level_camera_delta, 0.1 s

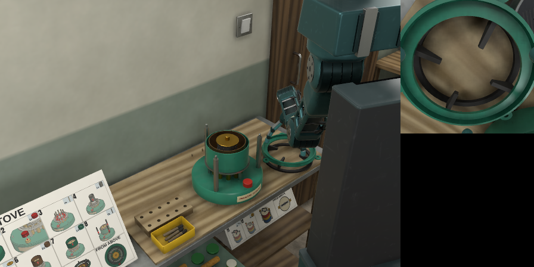R 329 916 1355, -2 100 -1, -60 -2 -80, 148, tips 0 -89 150, 77 44 150, -77 45 150. Base. Camera 1008, -2 54 84, 100 3 0

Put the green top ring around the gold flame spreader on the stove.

R500501500501500500500i500500500m500500500 B500500500
